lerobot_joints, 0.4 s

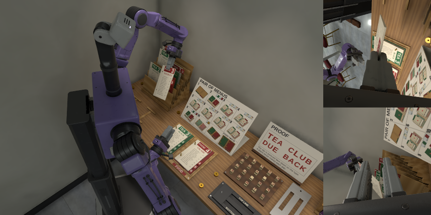R joints 29 45 76 120 100 -75 36, 313 7 181, 72 62 30, 41 -3 -91, 22. L joints 152 19 -19 95 44 -111 -55, 393 354 340, -45 -47 -76, 75 26 -61, 2. Torso joints 832. Base. Camera 67 -757 1177, 17 68 -72, 97 -24 0
{"right_j1.pos": 29.1, "right_j2.pos": 45.0, "right_j3.pos": 76.2, "right_j4.pos": 120.3, "right_j5.pos": 99.6, "right_j6.pos": -74.9, "right_j7.pos": 35.8, "right_grip.pos": 23, "left_j1.pos": 152.5, "left_j2.pos": 18.8, "left_j3.pos": -19.0, "left_j4.pos": 94.8, "left_j5.pos": 44.0, "left_j6.pos": -110.7, "left_j7.pos": -55.0, "left_grip.pos": 2, "t1.pos": 832.3, "forward.pos": 0.0, "left.pos": 0.0, "turn_left.pos": 0.0}

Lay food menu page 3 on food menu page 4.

{"right_j1.pos": 46.2, "right_j2.pos": 42.7, "right_j3.pos": 78.0, "right_j4.pos": 119.7, "right_j5.pos": 89.2, "right_j6.pos": -64.9, "right_j7.pos": 44.2, "right_grip.pos": 23, "left_j1.pos": 147.8, "left_j2.pos": 21.9, "left_j3.pos": -5.3, "left_j4.pos": 89.5, "left_j5.pos": 64.7, "left_j6.pos": -120.9, "left_j7.pos": -34.5, "left_grip.pos": 0, "t1.pos": 832.1, "forward.pos": 0.0, "left.pos": 0.0, "turn_left.pos": 0.0}
